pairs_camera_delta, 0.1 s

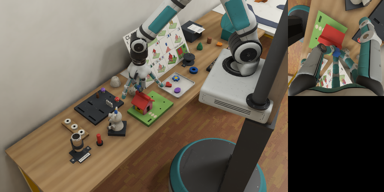R -21 -41 1378, 0 71 70, -39 -64 65, 12, tips 0 -14 147, 90 -29 145, 8 11 147, -8 11 146, -99 -32 141. Base. Camera 1083, 0 -72 -70

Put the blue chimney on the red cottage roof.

position x=+0 y=+0 z=+0 rotation rx=-0.5 ry=-1.4 rz=+0.0 grip=-12 thumb thumb_x=+0 thumb_y=+9 thumb_z=-5 index index_x=+0 index_y=+0 index_z=+0 middle middle_x=-6 middle_y=-7 middle_z=-5 ring ring_x=+4 ring_y=-5 ring_z=-3 little little_x=-1 little_y=+0 little_z=-1 | base forward=+0 left=+0 turn_left=+0.0
